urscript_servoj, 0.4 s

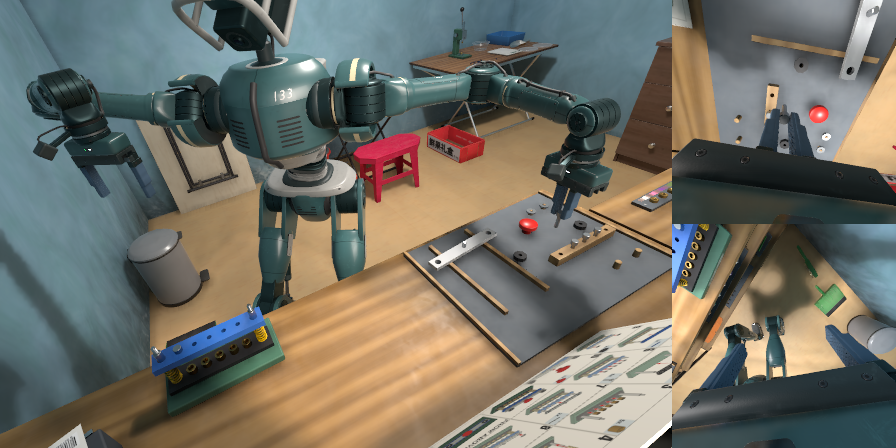R joints 128 65 -102 126 -65 99 -119, 329 -255 310, 0 0 -100, 0 -100 0, 110. L joints 98 124 -97 95 85 -90 -86, 147 661 144, 0 1 -100, -84 -55 0, 14. Torso joints 322. Base. Camera 822 352 623, -76 -24 -60, -20 97 -13
servoj([2.2276, 1.1417, -1.7864, 2.1944, -1.1278, 1.7265, -2.0841]) # right
rq_move(0) # right
servoj([1.7123, 2.1688, -1.6924, 1.6599, 1.4826, -1.5701, -1.4929]) # left
rq_move(223) # left
set_torso([0.322])
set_base([0.000, 0.000, 0.0000])

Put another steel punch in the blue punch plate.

servoj([1.7365, 2.1320, -1.7125, 1.9624, 1.4975, -1.6032, -1.1459]) # left
rq_move(237) # left
set_base([0.000, 0.000, 0.0001])
